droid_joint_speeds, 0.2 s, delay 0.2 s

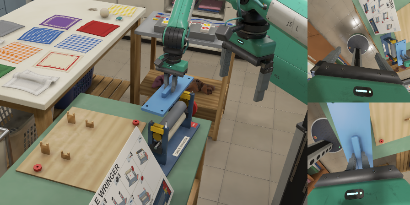R joints 55 96 -87 138 -113 67 12, 299 -420 284, 1 -1 -100, 58 -82 1, 18. L joints 109 29 -82 118 113 -97 92, 420 57 592, 0 0 -100, 0 -100 0, 110. Torso joints 833. Base. Camera 952 572 999, -42 -72 -55, -87 48 4

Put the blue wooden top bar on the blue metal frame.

[-0.11, -0.07, -0.10, -0.05, -0.20, -0.12, 0.10, 0.99, 0.01, 0.01, 0.01, 0.01, 0.01, 0.00, 0.00, 0.00, 0.000, 0.000, 0.000, 0.00]
